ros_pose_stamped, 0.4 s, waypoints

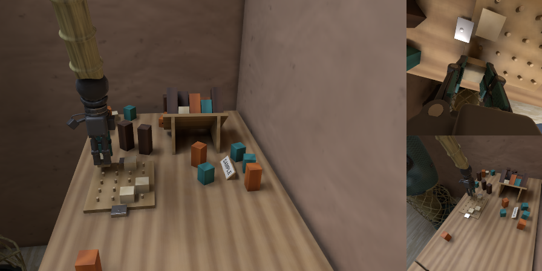R 556 -199 63, 1 1 -100, -41 -91 -1, 37. Base. Camera 335 -1075 591, 50 73 -47, 83 -55 3
pose: {position: {x: 0.5558, y: -0.1986, z: 0.0626}, orientation: {x: -0.977, y: 0.211, z: -0.004, w: 0.004}}
gripper: {position: 0.0369}
base: {forward: 0.0000, left: 0.0000, turn_left: 0.000}

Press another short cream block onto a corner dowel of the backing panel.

pose: {position: {x: 0.5561, y: -0.1993, z: 0.0432}, orientation: {x: -0.978, y: 0.210, z: -0.004, w: 0.004}}
gripper: {position: 0.0274}
base: {forward: 0.0001, left: 0.0000, turn_left: 0.000}
